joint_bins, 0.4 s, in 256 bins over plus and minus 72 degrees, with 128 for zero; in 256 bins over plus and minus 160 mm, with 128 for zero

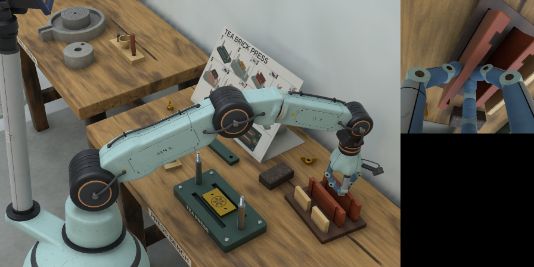R joints 45 56 47 7 71 165, 460 -476 877, -1 0 -100, -85 53 1, 8, tips 0 -16 146, 6 8 142, -5 8 142. Torso joints 227. Base. Camera -746 -792 2060, 64 43 -63, 55 -84 -1

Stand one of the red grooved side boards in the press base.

129 107 150 129 115 110 22 128 128 128 128 128 128 128 128 128 128 128 128 128
